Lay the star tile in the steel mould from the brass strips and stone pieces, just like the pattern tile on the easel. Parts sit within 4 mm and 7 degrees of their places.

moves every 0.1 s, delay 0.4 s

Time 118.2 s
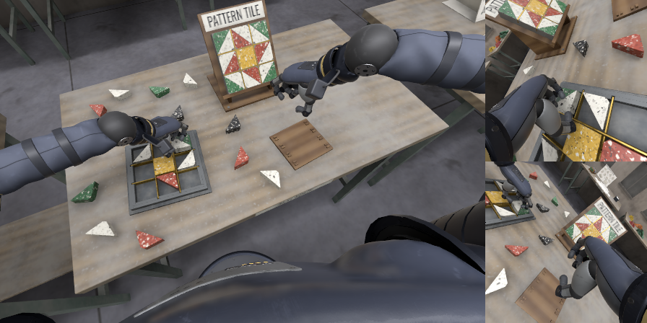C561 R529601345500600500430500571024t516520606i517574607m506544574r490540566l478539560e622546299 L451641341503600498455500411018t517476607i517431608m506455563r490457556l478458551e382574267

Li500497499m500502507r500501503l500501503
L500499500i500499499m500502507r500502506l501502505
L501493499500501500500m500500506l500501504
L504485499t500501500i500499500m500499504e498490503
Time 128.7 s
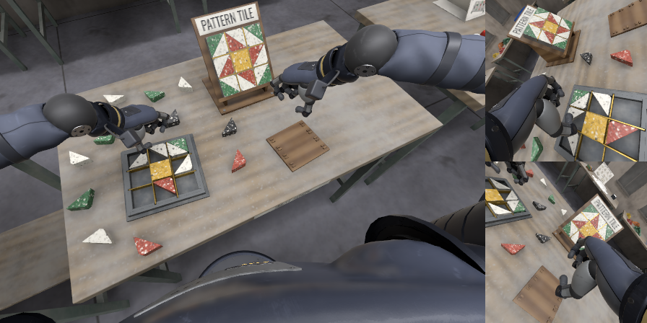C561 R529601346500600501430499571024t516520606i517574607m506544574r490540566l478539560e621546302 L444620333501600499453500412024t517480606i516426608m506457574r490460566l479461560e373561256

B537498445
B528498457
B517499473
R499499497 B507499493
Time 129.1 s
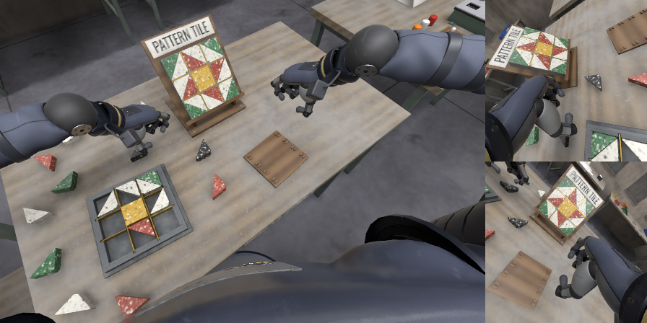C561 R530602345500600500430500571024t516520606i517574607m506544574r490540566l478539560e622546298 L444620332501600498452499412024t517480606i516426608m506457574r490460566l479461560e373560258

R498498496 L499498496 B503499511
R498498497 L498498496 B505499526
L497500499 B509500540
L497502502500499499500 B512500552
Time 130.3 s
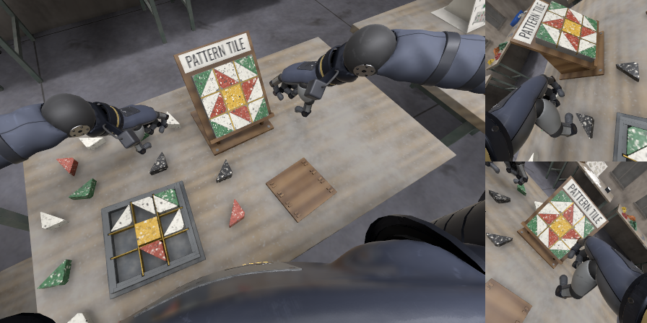C561 R529602345500600500430499571024t516520606i517574607m506544574r490540566l478539560e624546296 L443620332501600499453500412024t517480606i516426608m506457574r490460566l479461560e373560260

B508500533
L501499499 B504500517
R502499499
R503499499 L503499500
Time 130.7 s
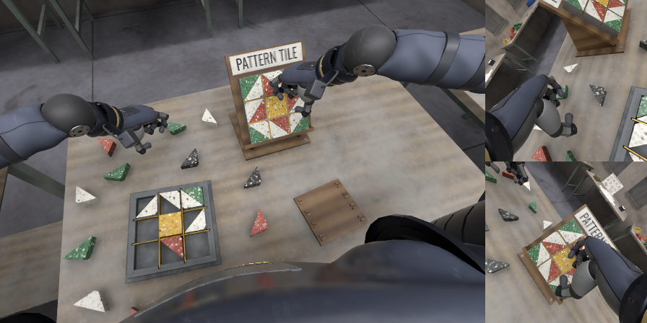C561 R529602345500600500430500571024t516520606i517574607m506544574r490540566l478539560e623546297 L444620332502600499453500412024t517480606i516426608m506457574r490460566l479461560e373560259

hold
hold
hold
hold
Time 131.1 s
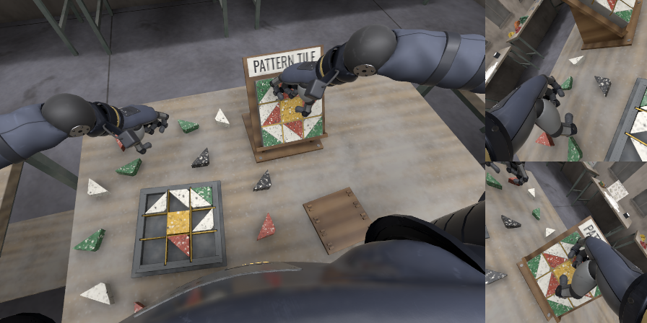C561 R529602345500600500430500571024t516520606i517574607m506544574r490540566l478539560e622546300 L444620332502600499453500412024t517480606i516426608m506457574r490460566l479461560e372560258

hold
hold
L496502505500497500500
L490505512500495500500
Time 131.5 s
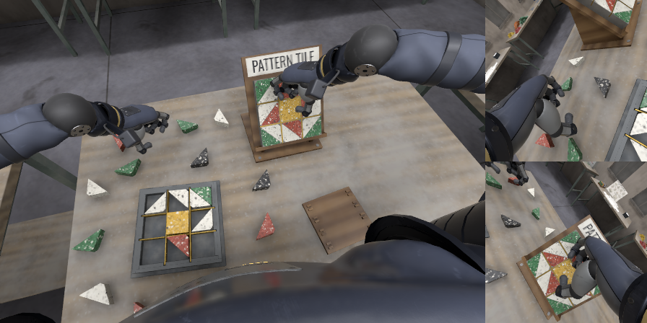C561 R529602345500600500430500571024t516520606i517574607m506544574r490540566l478539560e622546299 L444620332502600499453500412024t517480606i516426608m506457574r490460566l479461560e373560258

L484508520500494501500
L479511527501494501500
L474514534501494500500
L471516537500494500500
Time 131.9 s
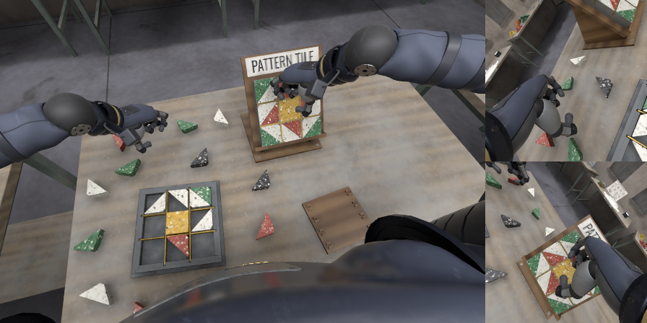C561 R529602345500600500430500571024t516520606i517574607m506544574r490540566l478539560e622546300 L442621335502600499457500410024t517480606i516426608m506457574r490460566l479461560e373561258

L471518538500494501500
L472521537501494501500e512506517
L476524531501494501500e512507515
L480524524501494501500
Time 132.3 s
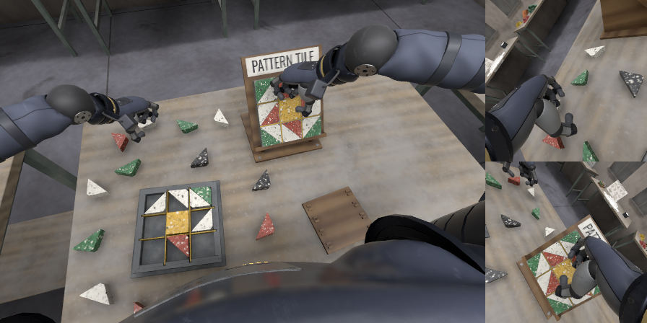C561 R529602345500600500430500571024t516520606i517574607m506544574r490540566l478539560e622546300 L431627349501600499465499406024t517480606i516426608m506457574r490460566l479461560e375563263

L488521515501494501500
L494516508501495501500
L498509503501497500500
L499503500
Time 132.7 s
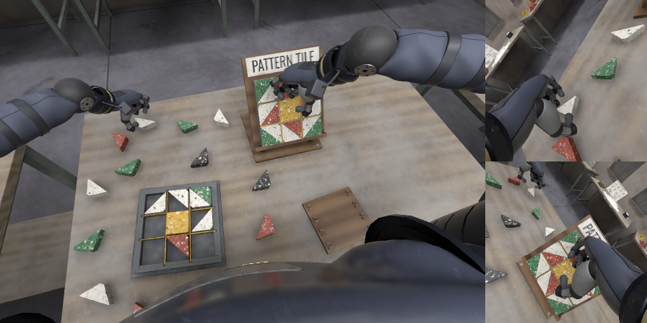C561 R529601345500600500430500571024t516520606i517574607m506544574r490540566l478539560e622546299 L420637362500600499473499404024t517480606i516426608m506457574r490460566l479461560e381567269

hold
hold
L500505500
L499510500
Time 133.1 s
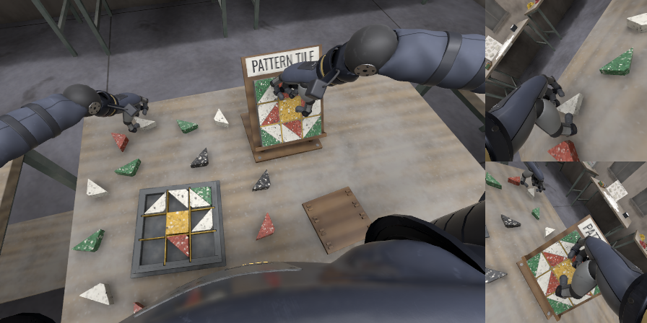C561 R529601345500600500430500571024t516520606i517574607m506544574r490540566l478539560e622546299 L419641365500600500478500402024t517480606i516426608m506457574r490460566l479461560e383569271

L499511500t500497499i501503499r500500499l500500499
L500509500t500499500i500502500r500501500l500499500
L501506500t500496499i500503499m500500499r500500499l500499499
Lt500500501i500500501m500500501r500500501l501500500
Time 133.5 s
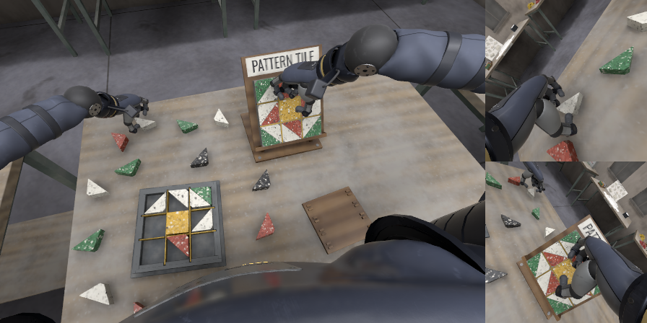C561 R529601345500600500430500571024t516520606i517574607m506544574r490540566l478539560e622546300 L418643365500600500478500402024t517480606i516426608m506457574r490460566l479461560e383570271

Lm500500501
Lt500498501i500503501
Lt500496500i500505500
Lt500495500i500505500
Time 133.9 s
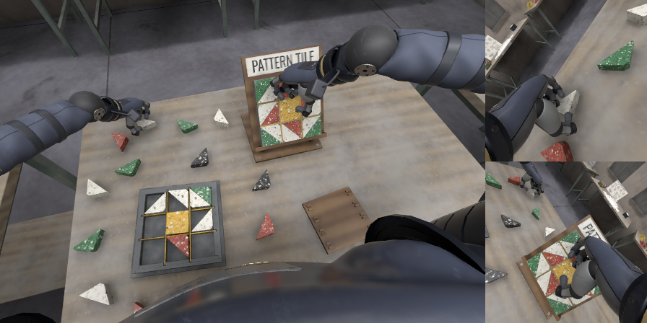C561 R529601345500600500430500571024t516520606i517574607m506544574r490540566l478539560e622546299 L419646365500600500478500402020t517477606i517429607m506457574r490460565l478461559e384572271

Lt500499499i500502499m500500499
Lt500495497i501506497m500500497r500499498l500500498
Lt501491497i502509496r500500497
Lt500492498i501507497m500500497r500500497l500500497
Lt501490497i502509496m500500497r500500497
Lm500500497r500500497l501499498
Lt501489496i502510496m500500497r500500497l501499498
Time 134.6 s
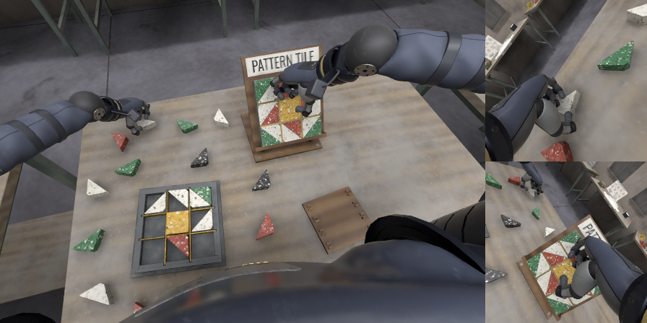C561 R529601345500600500430500571024t516520606i517574607m506544574r490540566l478539560e622546300 L418646365500600500478500402018t517476607i517431608m506457573r490460566l479461559e384572271

hold
Lt501488496i501512495m500500497r500500497l500500498
L500496500500502500500
L500492499500504500500m500500497r500499497l500500498
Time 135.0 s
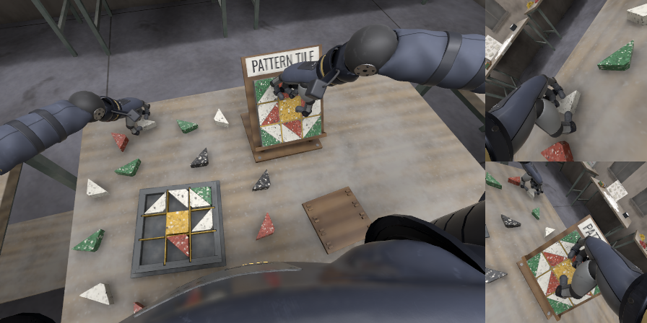C561 R529601345500600500430500571024t516520606i517574607m506544574r490540566l478539560e622546300 L418646365500600500478500402017t517476607i518431608m506457569r490460562l479461556e384572271

L502486496500509500500
L505483492500515500500
L509479485500518500500m500499498r499499499l500499499
L513477478500519500500
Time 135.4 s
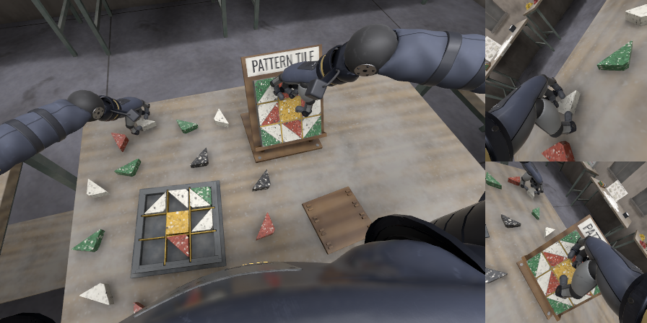C561 R529601345500600500430500571024t516520606i517574607m506544574r490540566l478539560e622546299 L418645365500600500476500403017t517476607i517431608m506457566r490460559l479460553e384571271

L517479471500519500500e487487487
L519482467499519500500m500499500r500498499l500499499
L521486464499519500500
L522489463499519499500
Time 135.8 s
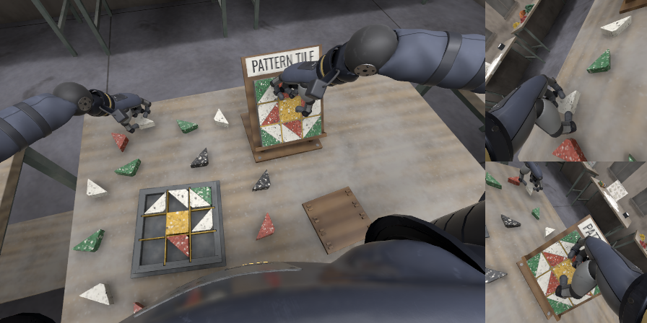C561 R529602345500600500430500571024t516520606i517574607m506544574r490540566l478539560e622546299 L422636358499600500452500412018t517476607i517431608m506456563r490458557l478459551e379567267

L522493463499519499500
L522495463499519500500
L522497462499519500500
L522498462499519499500e496498492
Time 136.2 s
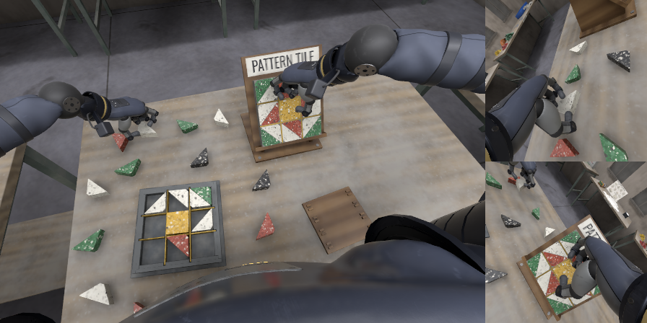C561 R529601345500600500430500571024t516520606i517574607m506544574r490540566l478539560e622546300 L431629343499600500429500430018t517476607i517431608m506455563r490457556l478458551e374563261

L522499462500519499500e497498494
L522500462500519500500
L522500462499519500500
L522501463499519500500
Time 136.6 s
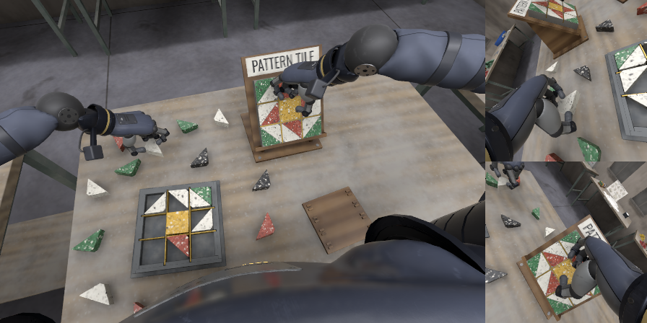C561 R529602345500600500430500571024t516520606i517574607m506544574r490540566l478539560e622546300 L441628327500600500412500453018t517476607i517431608m506455563r490457556l478458550e372563256

L522502463499519500500
L522502462499519500500
L522503463499519500500e503502506
L522504463500519500500
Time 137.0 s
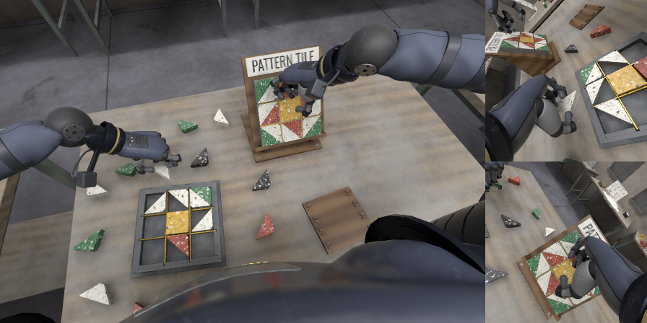C561 R529601345500600500430500571024t516520606i517574607m506544574r490540566l478539560e622546300 L449628312500600500403500477018t517476607i517431608m506455563r490457556l478458550e371563254

L522504463500518499500
L521505463499518499500
L520507465499519500500
L519509469500519500500
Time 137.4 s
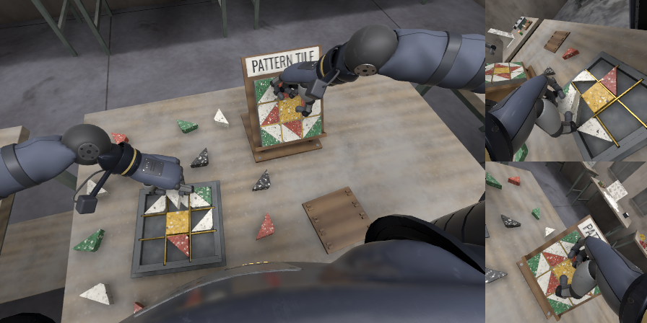C561 R529602345500600500430500571024t516520606i517574607m506544574r490540566l478539560e622546300 L460630294499600500400499510018t517476607i517431608m506455563r490457556l478458550e373565256

L515510475500519500500
L511509481499518500500e513506517
L506508488499516500500
L503506495500514500500
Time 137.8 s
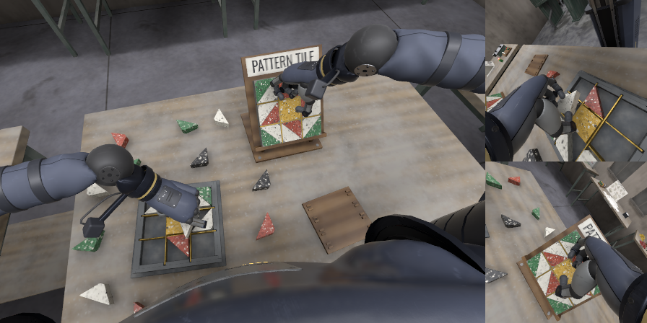C561 R529602345500600500430500571024t516520606i517574607m506544574r490540566l478539560e622546300 L469632280500600500406500534018t517476607i517431608m506455563r490457556l478458550e376569260

L501504498500508500500
hold
hold
hold
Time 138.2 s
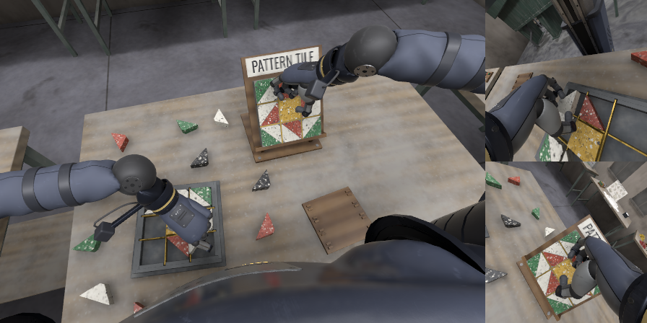C561 R529602345500600500430500571024t516520606i517574607m506544574r490540566l478539560e622546300 L473636273500600500418500557018t517476607i517431608m506455563r490457556l478458550e381572266

L501502498498500501500
L502504497497500503500
L501506498
L500508499
L500508499
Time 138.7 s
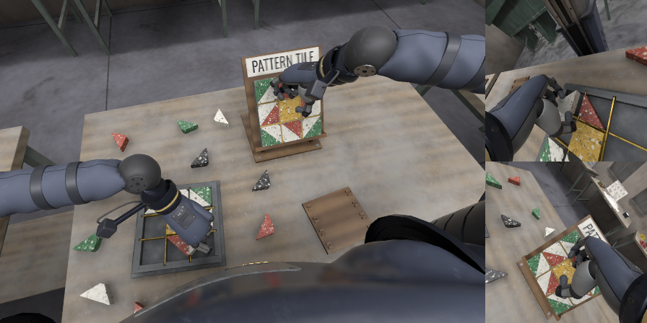C561 R529602345500600500430500571024t516520606i517574607m506544574r490540566l478539560e622546300 L473637273499600499421500561018t517476607i517431608m506455563r490457556l478458550e383573268

L500507500
L499505501
L499503502t500491497i501509497
L499502501t500497499i500503499
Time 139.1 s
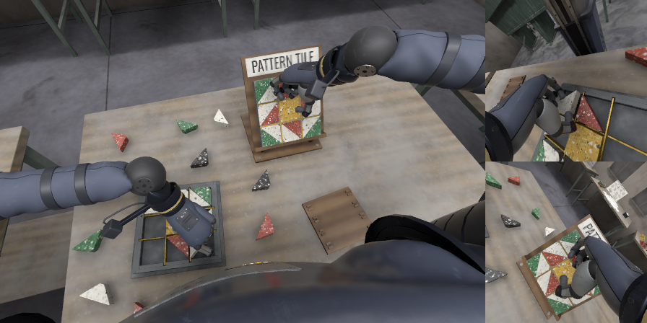C561 R529602345500600500430500571024t516520606i517574607m506544574r490540566l478539560e622546299 L473640272497600497421499561018t517476607i517431608m506455563r490457556l478458550e384575269

L499502500t500501500i500499500
Lt500502500i500498500
Lt500504501i500496500
Lt500503500m500501504r500501502l500501501
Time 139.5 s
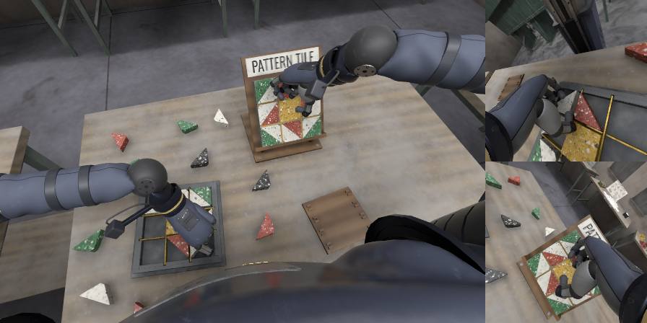C561 R529602345500600500430500571024t516520606i517574607m506544574r490540566l478539560e622546299 L473642273497600497421499561018t517476607i517431608m506455563r490457556l478458550e384576269

Lm500501506r500502506l501502505
L500499500m500500506r500501504l500501504
L500493500500499500500m500500506r500503504l500500504
L501487502500497500500t499501499i499499499m500501505r500502504l501501504
